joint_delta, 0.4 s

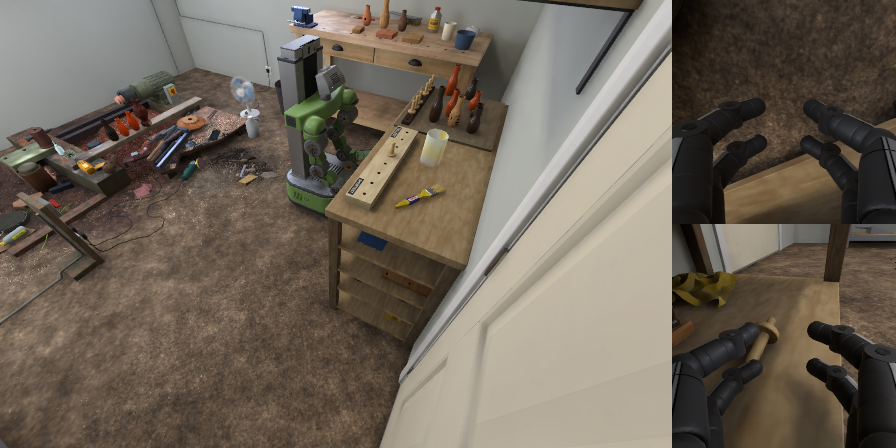R joints -8 5 31 26 69 92 -2, 547 -379 109, 28 -94 -20, -96 -28 0, 39, tips 19 -28 147, 18 28 147, -18 28 147, -18 -28 147. L joints 3 -32 46 99 120 148 -2, 362 213 148, 0 0 -100, 48 88 0, 31, tips 18 23 146, 18 -23 146, -18 -23 146, -18 23 147. Torso joints 26. Base. Camera 846 -1387 1514, -31 59 -75, 88 48 1

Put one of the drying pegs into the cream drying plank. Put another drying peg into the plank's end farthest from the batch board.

R486565450471502456528500t500500500i500500500m500500500r500500500 L500500500500500500500501t500501500i500500500m500500500r500501500
